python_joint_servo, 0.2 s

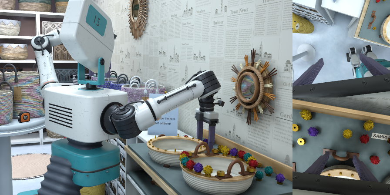R joints 119 28 -125 76 -60 78 -120, 550 -213 851, 0 0 -100, -40 -92 0, 83. L joints -3 143 36 88 -33 110 -151, 327 296 1156, 0 0 -100, 0 -100 0, 128. Torso joints 216. Base. Camera -646 -1027 1274, 70 70 -14, 71 -70 2
right.servo_j([2.068, 0.494, -2.190, 1.326, -1.049, 1.357, -2.091])
right.gripper.move(0.083)
left.servo_j([-0.052, 2.498, 0.634, 1.527, -0.580, 1.925, -2.644])
left.gripper.move(0.128)
torso.move(0.216)
base.move(0.000, 0.000, 0.000)

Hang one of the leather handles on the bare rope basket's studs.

right.servo_j([2.039, 0.505, -2.163, 1.333, -1.082, 1.353, -2.077])
left.servo_j([-0.053, 2.500, 0.635, 1.522, -0.579, 1.929, -2.645])
torso.move(0.215)
